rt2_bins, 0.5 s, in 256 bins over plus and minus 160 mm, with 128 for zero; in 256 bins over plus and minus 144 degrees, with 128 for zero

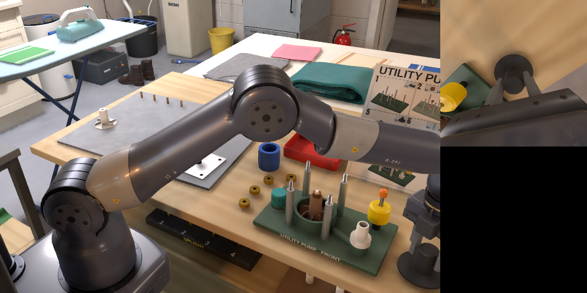R 392 -547 46, 0 0 -100, -41 -91 0, 43. Base. Camera -275 -528 651, 70 47 -53, 54 -84 -4

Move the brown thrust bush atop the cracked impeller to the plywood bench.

0 129 128 133 128 128 128 125 128 128 128
